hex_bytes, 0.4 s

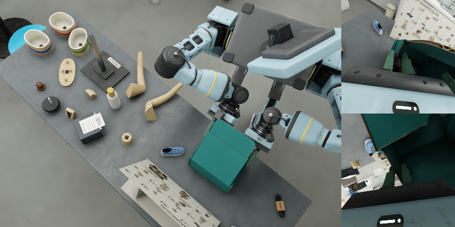R 134 1297 496, -55 46 -70, 71 -18 -68, 18. L 270 1298 388, -51 46 -72, -85 -18 49, 21. Base. Camera 1456, -2 91 42, 100 2 0

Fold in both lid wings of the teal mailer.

6C17A059B7B2B83962FFF9BA75F57674D48C632411800800800
